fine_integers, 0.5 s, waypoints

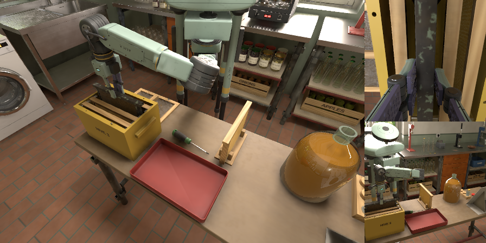R 489 -351 238, 0 0 -100, 91 -42 0, 21. Base. Camera 1078 -5 686, -70 -9 -71, -12 99 -1
48889,-35132,23753,26465,16925,-59,2132,0,0,0

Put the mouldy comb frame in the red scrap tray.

49382,-34462,36943,26395,16881,37,1150,-6,15,-1
